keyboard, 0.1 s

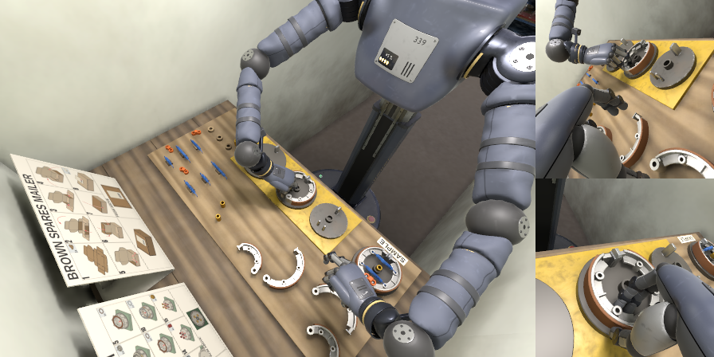R 76 752 469, 4 99 11, 98 -2 -18, 19, tips 14 28 124, 23 62 125, 7 62 125, -10 43 56, -22 42 51. L 194 658 137, -17 97 16, 28 20 -94, 86, tips 15 2 124, 24 -98 125, 6 -99 125, -10 -40 66, -22 -39 60. Base. Camera 800, 3 83 55, 100 -3 0

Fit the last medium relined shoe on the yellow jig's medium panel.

R> z4 thumb 0 -2 0 index 0 1 0 middle 0 2 0 L> a15 f2 w6 k1 q5 l1 x21 thumb 0 -5 0 index 0 5 0 middle 0 5 0
